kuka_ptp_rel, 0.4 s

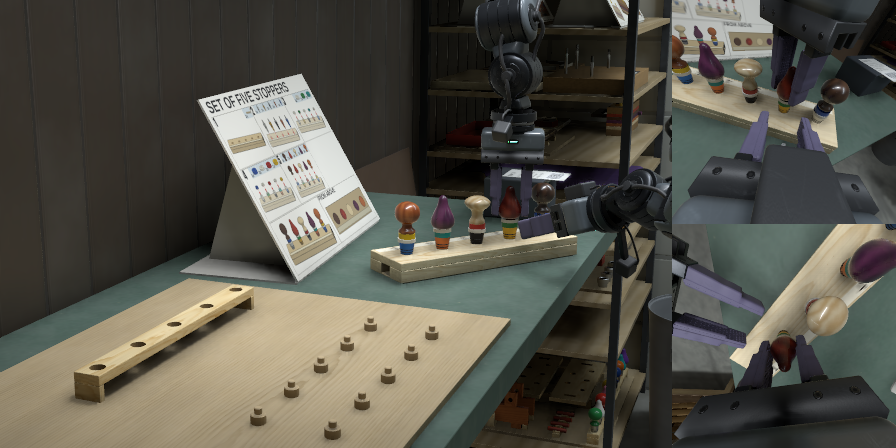R joints 84 27 -121 104 -57 -13 -106, 396 -140 82, 1 0 -100, 100 1 1, 34. L joints 25 22 -103 94 45 -22 32, 351 -99 62, 69 -62 -36, -67 -74 0, 43. Torso joints 688. Base. Camera 370 1478 439, 18 -96 -23, -98 -18 -1

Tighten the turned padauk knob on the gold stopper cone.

R: PTP_REL {A1 -5.69, A2 2.47, A3 8.08, A4 -0.91, A5 -5.91, A6 -3.37, A7 44.39}
R: GRIP(24.3)
